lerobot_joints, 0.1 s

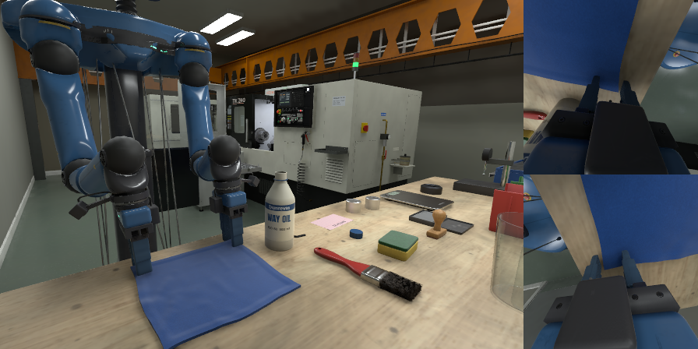R joints -10 22 91 3 -108 -77, 565 -122 15, 7 6 -100, 100 -4 7, 40. L joints -16 24 87 -4 -108 -78, 568 94 15, 7 5 -100, -100 5 -7, 40. Torso joints 711. Camera 1112 -228 303, -78 59 -19, 60 80 1
{"right_j1.pos": -9.8, "right_j2.pos": 21.6, "right_j3.pos": 90.7, "right_j4.pos": 2.7, "right_j5.pos": -107.8, "right_j6.pos": -77.2, "right_grip.pos": 43, "left_j1.pos": -15.7, "left_j2.pos": 23.9, "left_j3.pos": 87.1, "left_j4.pos": -4.0, "left_j5.pos": -107.7, "left_j6.pos": -78.2, "left_grip.pos": 43, "t1.pos": 711.1}

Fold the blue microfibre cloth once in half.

{"right_j1.pos": -9.6, "right_j2.pos": 21.8, "right_j3.pos": 89.1, "right_j4.pos": 2.7, "right_j5.pos": -106.1, "right_j6.pos": -77.5, "right_grip.pos": 31, "left_j1.pos": -15.6, "left_j2.pos": 24.4, "left_j3.pos": 84.9, "left_j4.pos": -4.0, "left_j5.pos": -106.3, "left_j6.pos": -78.1, "left_grip.pos": 31, "t1.pos": 711.0}
